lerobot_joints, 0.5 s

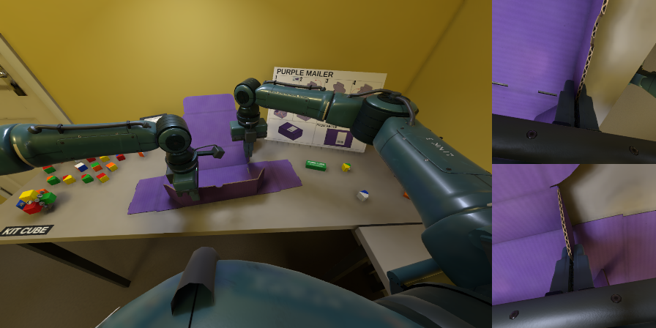R joints 90 25 -90 75 90 -90 52, 544 -123 70, 0 -1 -100, -2 -100 1, 3. L joints 95 26 -100 105 92 -81 -13, 416 63 50, 0 0 -100, -100 2 0, 3. Torso joints 288. Base. Head -13 43. Camera 109 -18 441, 71 -16 -69, -22 -98 0
{"right_j1.pos": 89.5, "right_j2.pos": 24.8, "right_j3.pos": -90.3, "right_j4.pos": 75.5, "right_j5.pos": 89.6, "right_j6.pos": -89.8, "right_j7.pos": 51.6, "right_grip.pos": 2, "left_j1.pos": 94.9, "left_j2.pos": 26.4, "left_j3.pos": -100.3, "left_j4.pos": 105.1, "left_j5.pos": 91.9, "left_j6.pos": -80.8, "left_j7.pos": -13.0, "left_grip.pos": 2, "t1.pos": 288.3, "forward.pos": 0.0, "left.pos": 0.0, "turn_left.pos": 0.0, "pan.pos": -12.6, "tilt.pos": 43.5}

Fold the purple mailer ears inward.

{"right_j1.pos": 88.0, "right_j2.pos": 35.4, "right_j3.pos": -96.2, "right_j4.pos": 105.4, "right_j5.pos": 63.5, "right_j6.pos": -77.4, "right_j7.pos": 74.7, "right_grip.pos": 3, "left_j1.pos": 93.5, "left_j2.pos": 26.2, "left_j3.pos": -100.5, "left_j4.pos": 104.6, "left_j5.pos": 90.8, "left_j6.pos": -80.6, "left_j7.pos": -12.9, "left_grip.pos": 0, "t1.pos": 292.9, "forward.pos": -0.1, "left.pos": -0.1, "turn_left.pos": 0.0, "pan.pos": -12.6, "tilt.pos": 43.5}
